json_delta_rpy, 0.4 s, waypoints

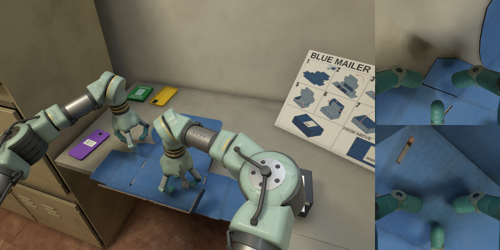R 528 -23 8, 0 0 -100, -15 99 0, 39, tips 0 -28 133, 24 14 133, -24 13 133. L 629 188 27, 0 -14 -99, 87 -48 7, 39, tips 0 28 133, 24 -14 133, -24 -14 133. Base. Camera 136 -226 615, 71 29 -64, 34 -94 -5

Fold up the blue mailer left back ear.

{"right": {"position": {"x": -1.4, "y": -0.2, "z": -23.2}, "thumb": {"thumb_x": 0.0, "thumb_y": 0.3, "thumb_z": -0.7}, "index": {"index_x": 0.5, "index_y": -0.3, "index_z": -0.1}, "middle": {"middle_x": -0.2, "middle_y": 0.8, "middle_z": -0.4}}, "left": {"position": {"x": -0.5, "y": -0.1, "z": 0.3}, "thumb": {"thumb_x": 0.0, "thumb_y": -0.1, "thumb_z": -0.4}, "index": {"index_x": 0.1, "index_y": -0.6, "index_z": 0.0}, "middle": {"middle_x": 0.2, "middle_y": -0.5, "middle_z": -0.1}}, "base": {"forward": 0.0, "left": 0.1, "turn_left": 0.0}}
